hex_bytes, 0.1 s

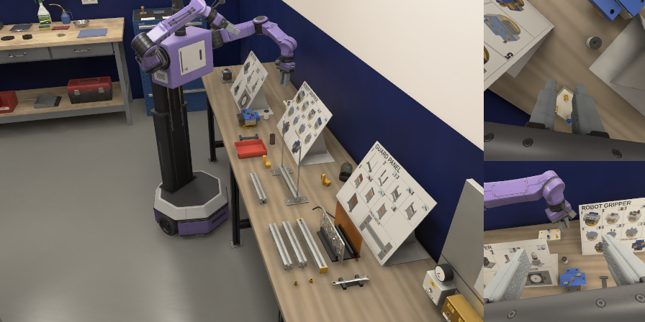R -49 579 2099, 79 57 23, 28 0 -96, 94. L 221 908 2201, -8 99 -7, -65 0 76, 23. Base. Camera 1138, -1 54 84, 100 2 0

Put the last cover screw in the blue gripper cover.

8008008008008008000006E28718AE80E7916ADB88800800800
